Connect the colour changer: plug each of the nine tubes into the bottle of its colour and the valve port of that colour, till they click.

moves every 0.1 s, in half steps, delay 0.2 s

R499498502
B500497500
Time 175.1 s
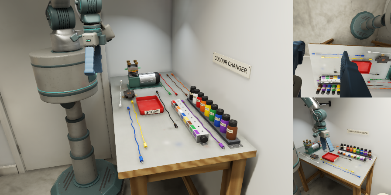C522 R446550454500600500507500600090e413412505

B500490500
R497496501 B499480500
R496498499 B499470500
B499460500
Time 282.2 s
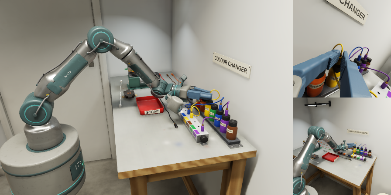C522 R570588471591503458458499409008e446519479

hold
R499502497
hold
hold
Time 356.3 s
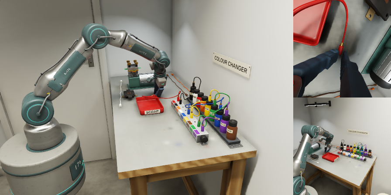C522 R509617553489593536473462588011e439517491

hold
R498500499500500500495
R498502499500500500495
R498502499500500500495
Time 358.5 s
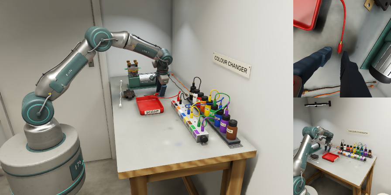C522 R514612557490593536472463589030e441520492

hold
hold
hold
R484502490500494500481
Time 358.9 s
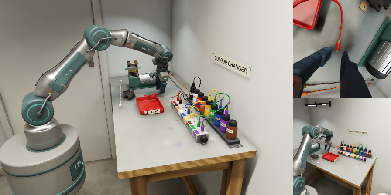C522 R514610558490593536472463589030e440519492

R470506483500490500500
R463508480500488500500
R466508481500488500500
R476516491
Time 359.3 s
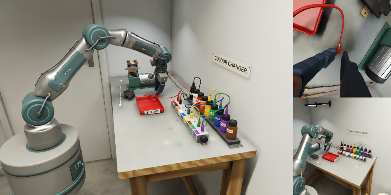C522 R510611556488593535468463587010e439518492

R487522502
R494522504
R497518501
R498512499
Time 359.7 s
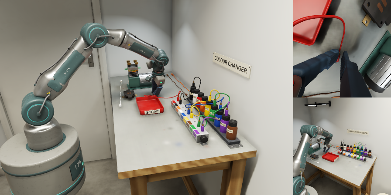C522 R506615555486593535465463586011e438516491

R498508499500500500489
R498506499
R499508497
R499510497
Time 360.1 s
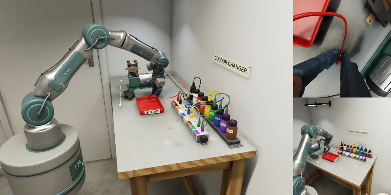C522 R506618555486593535465463586009e439518492

hold
hold
R499482496500500500500
R500452494503506503500
R503410491520526516500
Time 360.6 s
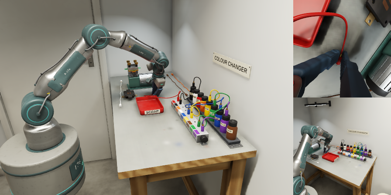C522 R506618555486593535465462586008e439518492

R507386486536544530500
R516372478544554537500
R522368474546556538500
R526362469545554535500
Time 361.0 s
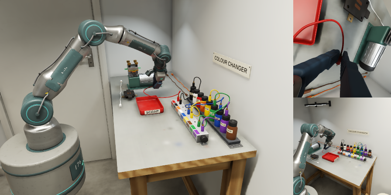C522 R508600553483583553489445583008e437513485

R529362462541550534500
R535366457537546533500
R543372452536544530500
R555382443535544528500
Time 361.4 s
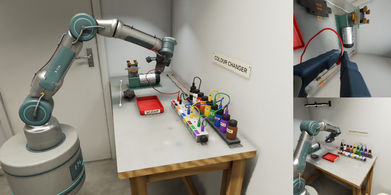C522 R514573546491560580533426559008e432506473

R566394435535542528500
R580412425533542527500
R593430419533542527500
R603454416533542527500
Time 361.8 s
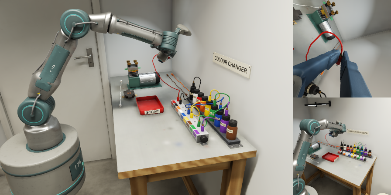C522 R526550534507538592562426526008e429502464

R608474414535542528500
R609494412535544528500
R604512412535546528500
R586542421536548530500
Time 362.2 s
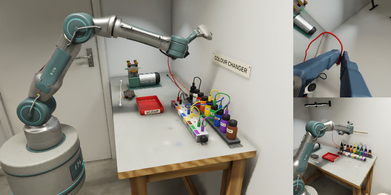C522 R547542517529519594578438489008e435505457

R564572430538550531500
R535600451541554534500
R513618469540556536500
R507622486538552535500
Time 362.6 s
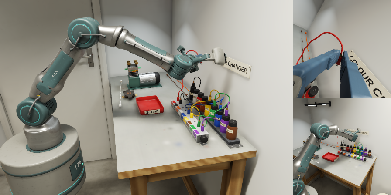C522 R563552500557505582578464448008e440510453

R508614495531544531500
R508590501518526519500
R505560504
R503528503
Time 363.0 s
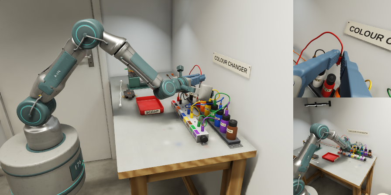C522 R566576497581502559559498419008e441511457

R499508502
hold
hold
hold
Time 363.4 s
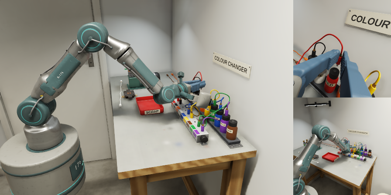C522 R567582498581502558558499419008e445514459

hold
hold
hold
R497498501
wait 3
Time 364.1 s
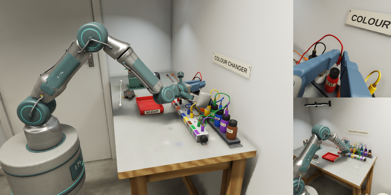C522 R567582498581502558558499419008e445514459

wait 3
R501508498
R501520498
R500522500
R498512499
R496508499
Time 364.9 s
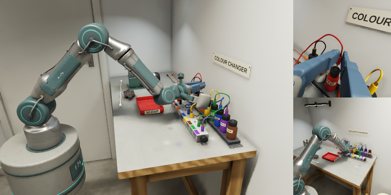C522 R567584498581502558558499419008e446516459

R498510499
R498512499
R497512501
R498516499
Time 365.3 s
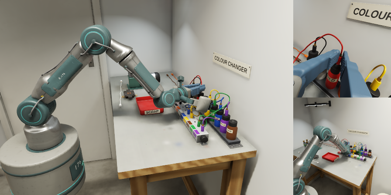C522 R567587498581502558558499419008e448517459

R498522499
hold
hold
hold
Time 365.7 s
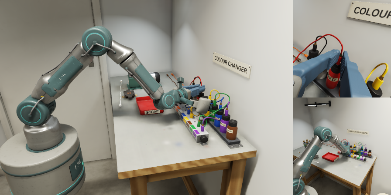C522 R567588498581501558558499419008e449519459

R498522499
R498528499
R500532500
R500530500
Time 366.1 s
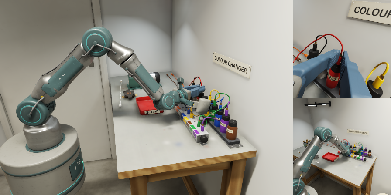C522 R567589498581501558558499419008e449519459

R500532500
R500530500
R500516500496502505500
R500502500
